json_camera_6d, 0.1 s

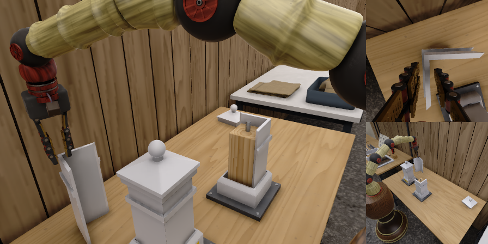R -329 80 707, -2 86 50, 79 -29 54, 26. Base. Camera 1388, -5 -91 -42
{"arm": {"position": [-0.329, 0.080, 0.707], "rotation": [-0.614, -0.411, 0.674, 0.789, -0.293, 0.540], "gripper": 0.026}, "base": [0.000, 0.000, 0.000]}

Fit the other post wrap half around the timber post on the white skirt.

{"arm": {"position": [-0.330, 0.100, 0.719], "rotation": [-0.614, -0.413, 0.673, 0.789, -0.293, 0.540], "gripper": 0.024}, "base": [0.000, 0.000, 0.000]}
